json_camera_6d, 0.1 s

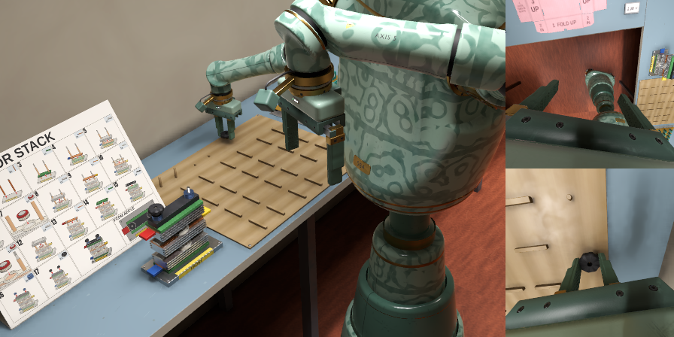R -84 -111 2108, 8 83 55, -82 -27 51, 32. L 91 -16 1013, 8 84 54, -47 -45 76, 110. Base. Camera 1068, -8 -84 -54
{"right": {"position": [-0.084, -0.111, 2.108], "rotation": [-0.570, 0.491, -0.658, -0.818, -0.266, 0.510], "gripper": 0.032}, "left": {"position": [0.091, -0.016, 1.013], "rotation": [-0.877, 0.318, -0.361, -0.474, -0.446, 0.759], "gripper": 0.110}, "base": [0.000, 0.000, 0.000]}

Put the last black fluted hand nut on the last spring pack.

{"right": {"position": [-0.090, -0.107, 2.053], "rotation": [-0.271, 0.543, -0.795, -0.960, -0.088, 0.267], "gripper": 0.000}, "left": {"position": [0.092, -0.016, 1.013], "rotation": [-0.877, 0.318, -0.361, -0.475, -0.447, 0.759], "gripper": 0.110}, "base": [0.000, 0.000, 0.000]}
